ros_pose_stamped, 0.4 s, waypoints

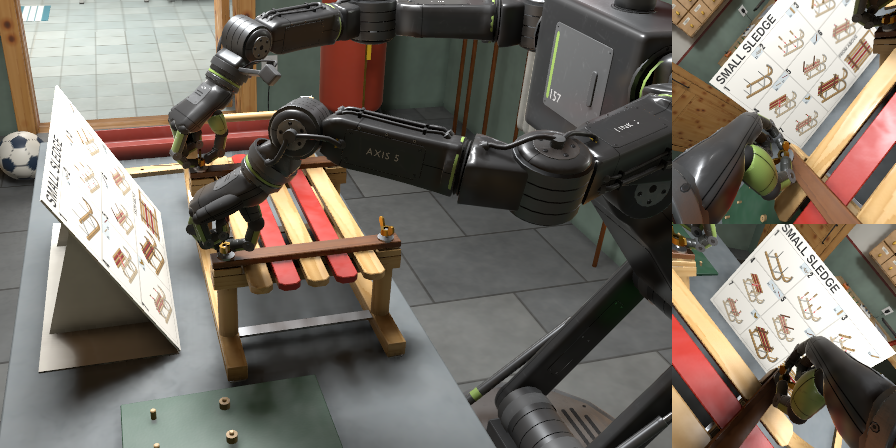R 693 -137 159, 0 -1 -100, 93 36 -1, 4, tips 18 33 107, 19 58 108, 7 45 63, -10 42 56, -22 42 51. L 692 143 159, -1 0 -100, -94 34 1, 4, tips 18 -33 107, 19 -58 108, 7 -45 62, -10 -43 56, -22 -42 51. Base. Camera 797 1017 703, -25 -83 -49, -96 27 4
right_pose: {position: {x: 0.6928, y: -0.1368, z: 0.1595}, orientation: {x: 0.567, y: 0.824, z: -0.006, w: 0.001}}
right_gripper: {position: 0.0037}
right_thumb: {thumb_x: 0.0177, thumb_y: 0.0329, thumb_z: 0.1066}
right_index: {index_x: 0.0186, index_y: 0.0585, index_z: 0.1082}
right_middle: {middle_x: 0.0066, middle_y: 0.0446, middle_z: 0.0632}
right_ring: {ring_x: -0.0099, ring_y: 0.0423, ring_z: 0.0562}
right_little: {little_x: -0.0219, little_y: 0.0419, little_z: 0.0508}
left_pose: {position: {x: 0.6915, y: 0.1433, z: 0.1595}, orientation: {x: 0.574, y: -0.819, z: -0.001, w: 0.003}}
left_gripper: {position: 0.0037}
left_thumb: {thumb_x: 0.0178, thumb_y: -0.0327, thumb_z: 0.1068}
left_index: {index_x: 0.0195, index_y: -0.0580, index_z: 0.1081}
left_middle: {middle_x: 0.0068, middle_y: -0.0447, middle_z: 0.0624}
left_ring: {ring_x: -0.0104, ring_y: -0.0431, ring_z: 0.0558}
left_little: {little_x: -0.0219, little_y: -0.0420, little_z: 0.0510}
base: {forward: 0.0000, left: 0.0000, turn_left: 0.000}

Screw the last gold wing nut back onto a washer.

right_pose: {position: {x: 0.6948, y: -0.1356, z: 0.1599}, orientation: {x: 0.567, y: 0.824, z: -0.005, w: 0.004}}
right_gripper: {position: 0.0000}
right_thumb: {thumb_x: 0.0185, thumb_y: 0.0379, thumb_z: 0.1033}
right_index: {index_x: 0.0198, index_y: 0.0509, index_z: 0.1044}
right_middle: {middle_x: 0.0066, middle_y: 0.0446, middle_z: 0.0631}
right_ring: {ring_x: -0.0094, ring_y: 0.0411, ring_z: 0.0572}
right_little: {little_x: -0.0215, little_y: 0.0419, little_z: 0.0507}
left_pose: {position: {x: 0.6934, y: 0.1442, z: 0.1593}, orientation: {x: 0.576, y: -0.817, z: -0.002, w: 0.003}}
left_gripper: {position: 0.0000}
left_thumb: {thumb_x: 0.0199, thumb_y: -0.0377, thumb_z: 0.1048}
left_index: {index_x: 0.0204, index_y: -0.0500, index_z: 0.1033}
left_middle: {middle_x: 0.0068, middle_y: -0.0447, middle_z: 0.0623}
left_ring: {ring_x: -0.0102, ring_y: -0.0426, ring_z: 0.0559}
left_little: {little_x: -0.0213, little_y: -0.0410, little_z: 0.0517}
base: {forward: 0.0004, left: -0.0002, turn_left: -0.001}
